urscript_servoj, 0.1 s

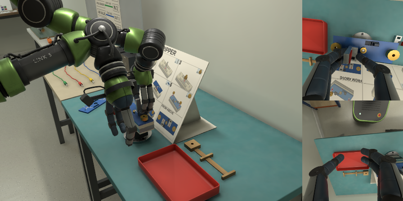R joints -11 -9 110 -40 -100 -95, 409 -228 199, 0 1 -100, -15 99 1, 40, tips 0 -30 146, 12 28 147, -12 28 147. L joints -26 31 44 -24 -101 -57, 534 21 120, -13 -12 -98, -17 98 -10, 16, tips 0 16 145, 12 -17 147, -12 -17 147. Torso joints 831. Base. Camera 290 -821 584, 28 85 -45, 93 -35 -7
servoj([-0.1915, -0.1568, 1.9164, -0.7022, -1.7401, -1.6637]) # right
rq_move(174) # right
set_thumb([0.000, -0.030, 0.146]) # right
set_index([0.012, 0.028, 0.147]) # right
set_middle([-0.012, 0.028, 0.147]) # right
servoj([-0.4579, 0.5472, 0.7626, -0.4132, -1.7675, -0.9892]) # left
rq_move(223) # left
set_thumb([0.000, 0.016, 0.145]) # left
set_index([0.012, -0.017, 0.147]) # left
set_middle([-0.012, -0.017, 0.147]) # left
set_torso([0.831])
set_base([0.000, 0.000, 0.0000])

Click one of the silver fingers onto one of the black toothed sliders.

set_index([0.012, 0.028, 0.146]) # right
servoj([-0.4579, 0.5478, 0.7611, -0.4132, -1.7655, -0.9882]) # left
rq_move(254) # left
set_thumb([0.000, -0.009, 0.133]) # left
set_index([0.012, 0.005, 0.137]) # left
set_middle([-0.012, 0.004, 0.138]) # left
set_base([0.000, 0.000, 0.0001])
